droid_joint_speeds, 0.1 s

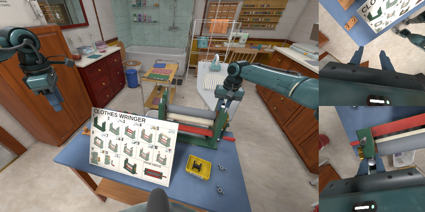R joints 90 38 -97 57 94 -85 35, 596 -320 226, 0 0 -100, 27 96 0, 20. L joints 114 59 -106 88 -79 96 -35, 483 366 350, 0 1 -100, -89 -45 0, 48. Torso joints 500. Base. Camera 116 -1 626, 79 -1 -62, -1 -100 0

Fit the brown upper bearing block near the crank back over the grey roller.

[-0.02, -0.03, 0.00, -0.05, 0.00, 0.02, -0.03, 1.00, -0.01, -0.01, 0.00, -0.02, 0.00, 0.00, -0.01, 0.56, 0.000, 0.000, 0.000, 0.00]
